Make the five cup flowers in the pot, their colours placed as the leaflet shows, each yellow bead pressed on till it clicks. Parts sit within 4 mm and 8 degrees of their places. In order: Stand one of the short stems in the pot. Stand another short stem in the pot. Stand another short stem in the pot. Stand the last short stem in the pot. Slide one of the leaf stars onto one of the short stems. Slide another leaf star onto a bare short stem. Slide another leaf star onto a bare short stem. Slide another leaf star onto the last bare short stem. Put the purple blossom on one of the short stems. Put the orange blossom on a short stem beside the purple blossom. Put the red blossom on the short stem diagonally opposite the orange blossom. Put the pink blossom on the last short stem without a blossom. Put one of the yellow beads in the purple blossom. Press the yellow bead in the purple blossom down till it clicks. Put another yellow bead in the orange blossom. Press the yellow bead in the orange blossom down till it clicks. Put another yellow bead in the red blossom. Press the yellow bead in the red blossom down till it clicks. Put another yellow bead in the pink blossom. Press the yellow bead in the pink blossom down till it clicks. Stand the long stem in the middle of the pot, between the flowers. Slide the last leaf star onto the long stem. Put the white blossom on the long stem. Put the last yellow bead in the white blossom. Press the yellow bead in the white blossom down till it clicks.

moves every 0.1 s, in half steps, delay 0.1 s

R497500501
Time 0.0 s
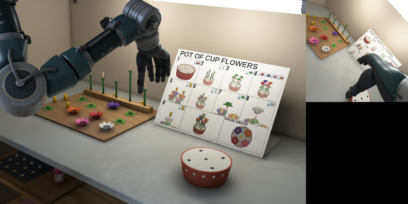C520 R500577494500600501530500595096t515488623i521606624m504606625r487607622l472604602e436561425

B502505500
B506516502
B511532503
B516545505
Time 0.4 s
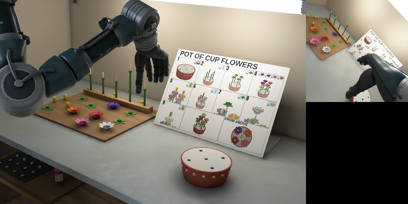C520 R495577498499600501529499596096t515488623i521606624m504606625r487607622l472604602e431561429

B518552505
B518551505
B515544504
B511531503
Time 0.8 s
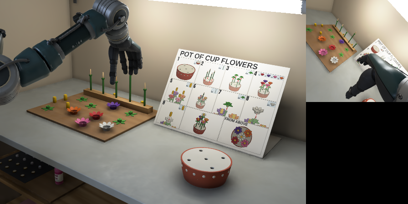C520 R475577514500600500528500596096t515488623i521606624m504606625r487607622l472604602e414561443

B505515501
hold
hold
hold
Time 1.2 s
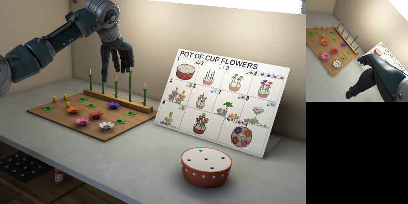C520 R473577516499600500528500596096t515488623i521606624m504606625r487607622l472604602e411561446

hold
hold
hold
hold
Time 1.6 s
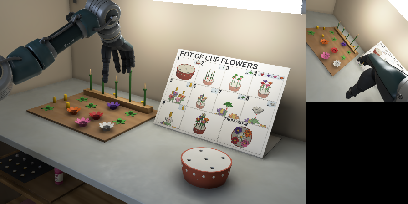C520 R473577516500600500528500596096t515488623i521606624m504606625r487607622l472604602e411561445

hold
R500498500
hold
R497500501 E496495
